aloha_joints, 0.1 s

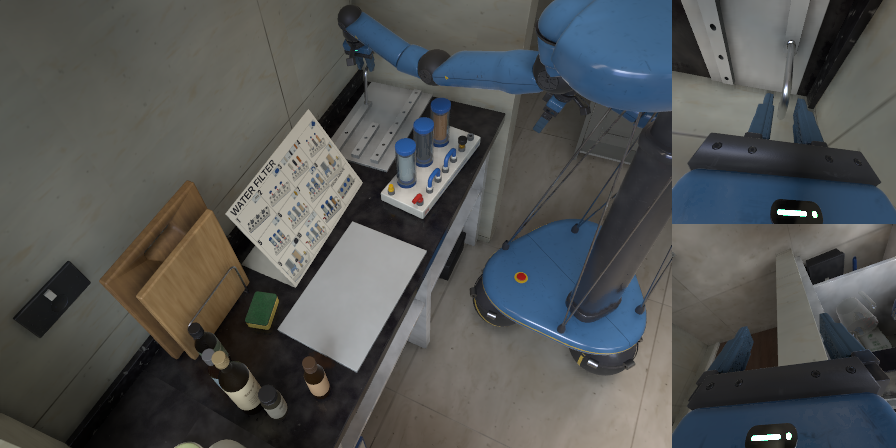R joints -26 -17 126 0 -92 0, 355 -82 734, 27 13 -95, -43 90 0, 94. L joints 21 63 43 17 -101 -70, 732 391 939, 18 -25 -95, 81 59 0, 30. Torso joints 571. Base. Camera -616 1003 1988, 59 -17 -79, -43 -89 -13
[0.358, 1.093, 0.753, 0.301, -1.755, -1.230, 0.32, -0.453, -0.302, 2.208, -0.002, -1.602, 0.003, 1.00, 0.571, 0.000, 0.000, 0.000]

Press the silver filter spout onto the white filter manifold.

[0.359, 1.075, 0.730, 0.298, -1.714, -1.242, 0.32, -0.453, -0.303, 2.207, -0.002, -1.602, 0.003, 1.00, 0.571, 0.000, 0.000, 0.000]
